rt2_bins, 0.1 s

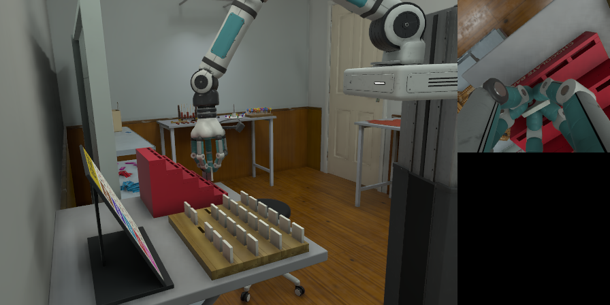R 598 -26 61, -2 11 -99, 93 37 2, 12, tips 0 -13 145, 12 -6 146, 8 12 146, -8 12 146, -13 -6 146. Camera 596 968 324, -5 -98 -22, -100 6 -3

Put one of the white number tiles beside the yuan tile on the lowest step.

0 128 128 126 128 128 128 255 128 128 128 128 128 128 128 128 128 128 128 128 128 128 128
